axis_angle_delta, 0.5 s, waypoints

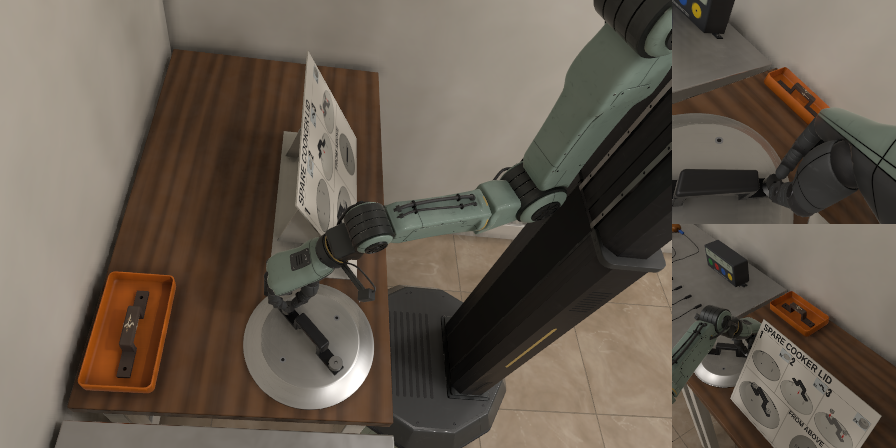R 486 161 929, 0 0 -100, 98 18 0, 0, tips 19 43 149, 21 70 150, 8 52 90, -13 48 80. Base. Camera 499 588 1862, -9 -55 -83, -99 -3 13

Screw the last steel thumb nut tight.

position: -0.1 -0.1 -1.0; rotation: 0.02 -0.02 -1.00 9.9; thumb: 0.0 0.0 0.0; index: -0.1 0.1 0.1; middle: 0.0 0.0 0.0; ring: 0.0 0.0 0.0
base: 0.0 0.0 0.0
